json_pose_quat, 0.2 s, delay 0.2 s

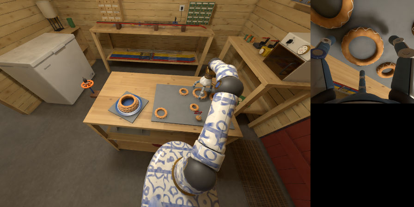R 650 -163 903, 0 0 -100, -20 98 0, 136, tips 0 -76 146, 66 38 147, -66 38 147. Base. Head 6 53. Camera 14 158 1528, 60 6 -80, 10 -100 0
{"arm": {"position": [0.650, -0.163, 0.903], "rotation": [0.001, 0.102, -0.995, 0.000], "gripper": 0.136, "thumb": [0.000, -0.076, 0.146], "index": [0.066, 0.038, 0.147], "middle": [-0.066, 0.038, 0.147]}, "base": [0.000, 0.000, 0.000], "head": [0.097, 0.921]}

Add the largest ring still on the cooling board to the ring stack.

{"arm": {"position": [0.650, -0.162, 0.884], "rotation": [0.000, 0.102, -0.995, 0.000], "gripper": 0.128, "thumb": [0.000, -0.072, 0.148], "index": [0.060, 0.034, 0.148], "middle": [-0.060, 0.034, 0.148]}, "head": [0.096, 0.921]}
